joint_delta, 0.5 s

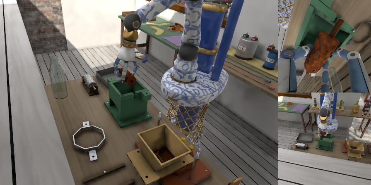R joints -20 13 -40 109 10 53 -4, 474 -112 192, 13 -4 -99, 93 -34 14, 44, tips 0 -42 146, 19 14 143, -19 14 144. Torso joints 443. Camera 1100 464 663, -66 -51 -55, -64 77 6

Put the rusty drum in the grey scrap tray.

R627472466529514504291485t500526492i490483493m510483492
